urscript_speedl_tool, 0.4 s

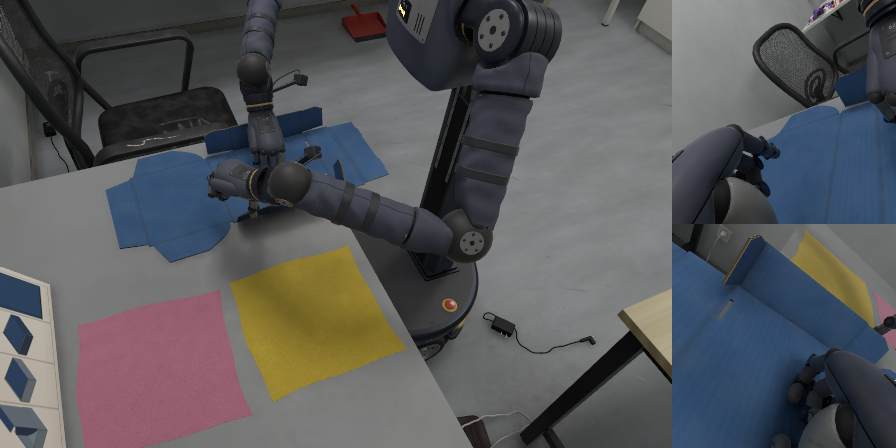R -95 836 855, 0 100 -1, 31 -1 -95, 18, tips 16 24 105, 17 69 106, 7 44 73, -9 40 65, -21 39 59. L -166 756 688, -27 94 19, 78 33 -53, 71, tips 15 12 123, 15 -104 124, 6 -44 74, -10 -40 66, -22 -39 60. Base. Camera 1633, 4 77 64, 100 -6 0

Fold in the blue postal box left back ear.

speedl(in_tool([0.000, 0.000, 0.000, 0.00, 0.00, 0.00]), a=5) # right
rq_move(202) # right
set_thumb([0.000, 0.000, 0.000]) # right
set_index([0.000, 0.000, 0.000]) # right
set_middle([0.000, 0.000, 0.000]) # right
set_ring([0.000, 0.000, 0.000]) # right
set_little([0.000, 0.000, 0.000]) # right
speedl(in_tool([-0.010, 0.008, 0.086, 0.03, -0.05, -0.11]), a=5) # left
rq_move(68) # left
set_thumb([0.000, 0.000, 0.000]) # left
set_index([0.000, 0.000, 0.000]) # left
set_middle([0.000, 0.000, 0.000]) # left
set_ring([0.000, 0.000, 0.000]) # left
set_little([0.000, 0.000, 0.000]) # left
set_base([0.000, 0.000, 0.000])
